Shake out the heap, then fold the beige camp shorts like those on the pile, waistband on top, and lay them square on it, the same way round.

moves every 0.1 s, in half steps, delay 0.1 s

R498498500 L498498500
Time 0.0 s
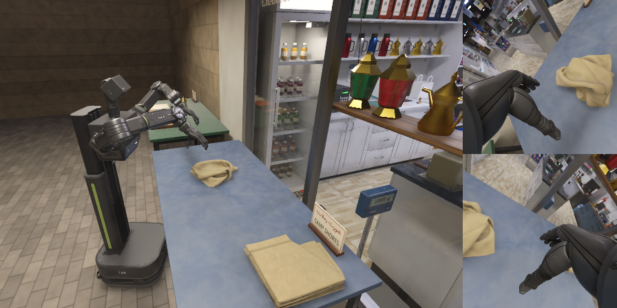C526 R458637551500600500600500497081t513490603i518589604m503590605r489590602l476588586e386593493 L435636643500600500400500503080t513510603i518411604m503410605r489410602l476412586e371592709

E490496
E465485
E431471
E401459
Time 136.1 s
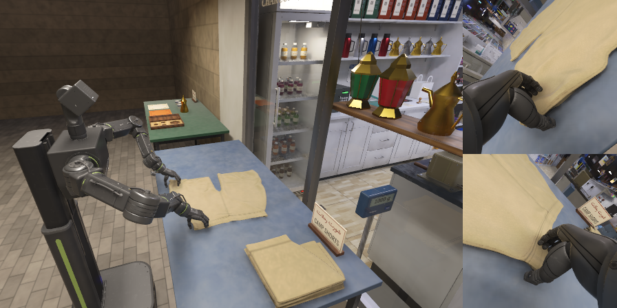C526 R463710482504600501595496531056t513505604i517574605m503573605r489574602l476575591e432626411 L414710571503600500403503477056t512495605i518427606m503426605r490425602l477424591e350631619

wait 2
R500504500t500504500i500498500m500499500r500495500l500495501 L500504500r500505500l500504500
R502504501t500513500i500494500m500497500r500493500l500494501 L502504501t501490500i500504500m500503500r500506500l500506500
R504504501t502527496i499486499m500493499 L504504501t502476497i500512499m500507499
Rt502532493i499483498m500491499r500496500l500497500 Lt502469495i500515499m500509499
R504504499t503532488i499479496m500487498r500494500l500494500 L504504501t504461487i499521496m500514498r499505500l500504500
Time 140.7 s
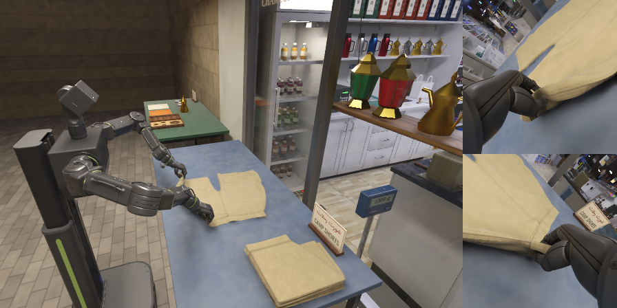C526 R474702486503600501595497531000t514538602i518550606m502549605r489543602l477544592e434621414 L429698575503600501403503478000t515460601i518448606m502454604r489456602l477455592e355623618

R550440514e508464520 L584402522m502509496
R550442514t505534476m502486493e507466517 L585402523l500501500
R551442512e507468522 L587404523
R552444515i497473487 L587408523i498528487m501510495
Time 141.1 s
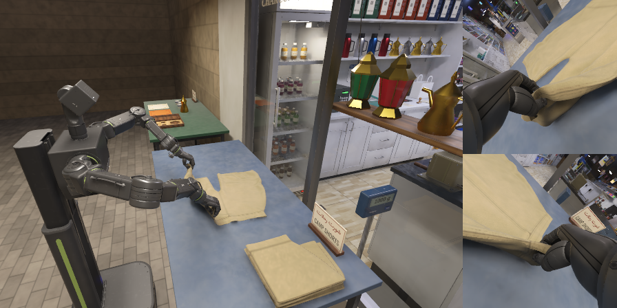C526 R481695487503600501595497531000t514538602i518550606m502549606r489542602l476543592e435616416 L440685578503600500403503477000t515460601i518448606m503453604r489457602l477455592e360614616

R553448513 L587412523
R552448515r500499500 L587416523
R550452514i497473486 L587420523t503469477
R548456513501500498500 L585428523m500511494r500501500
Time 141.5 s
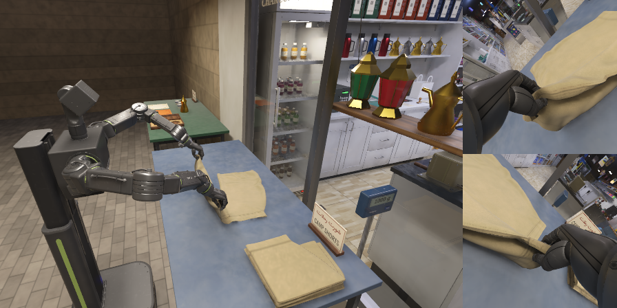C526 R490686490503600501595497531000t514538602i518550606m500548605r489542602l477543592e436612419 L456670582503600500403503477000t516460601i519448606m504453605r489457602l477456592e366608612

R546462513 L582436521
R545468512 L572448520
R538472512e508490531 L564458517
R531480509 L550470514
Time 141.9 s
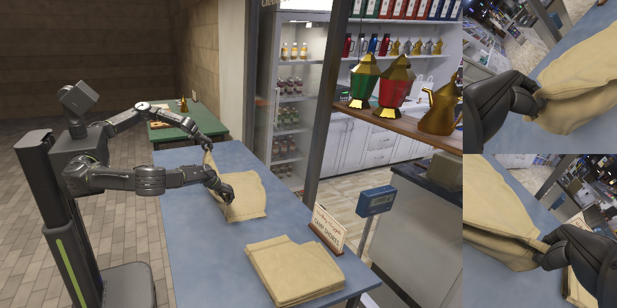C526 R497680492503600501595497531000t514538602i518550606m500548605r489541602l477543592e437610423 L468660586503600500403503478000t516460601i519448606m504453604r489458602l477456592e374605607

R521486506 L538478512
R514492503
L509492503
L502496501
